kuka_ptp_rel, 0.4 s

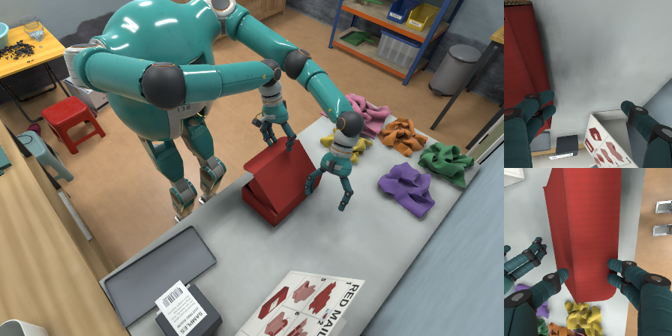R joints 118 24 -93 92 87 -72 -84, 467 86 954, 32 -1 -95, -95 3 -32, 53, tips 0 -36 145, 12 35 147, -12 35 147. L joints 83 29 -50 46 -96 69 27, 674 62 888, 19 -44 -88, 98 6 19, 92, tips 0 55 145, 12 -54 146, -12 -53 147. Torso joints 464. Base. Camera 823 -435 1633, -41 45 -79, 72 69 2

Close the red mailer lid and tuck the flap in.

R: PTP_REL {A1 -0.05, A2 0.43, A3 -0.01, A4 0.40, A5 -0.07, A6 0.03, A7 -0.02}
L: PTP_REL {A1 -0.50, A2 0.30, A3 -0.19, A4 1.17, A5 -0.28, A6 -0.25, A7 0.41}
L: GRIP(92.7)
